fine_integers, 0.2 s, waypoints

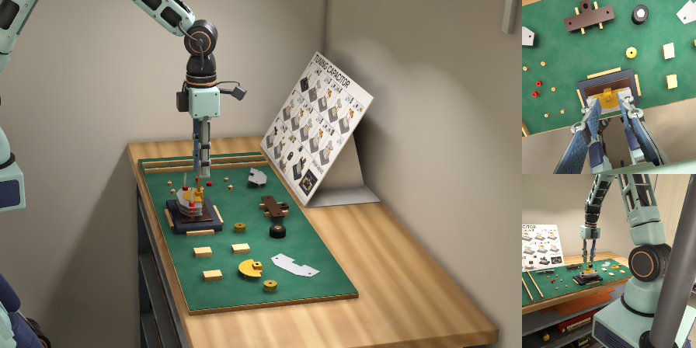R 468 -169 142, 1 0 -100, -21 -98 0, 32. Base. Camera -244 -1776 851, 44 81 -38, 89 -46 3
46784,-16855,14195,31204,-3287,147,3220,0,0,0

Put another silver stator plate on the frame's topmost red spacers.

48201,-21444,15074,31296,-1945,917,6718,-20,17,-1
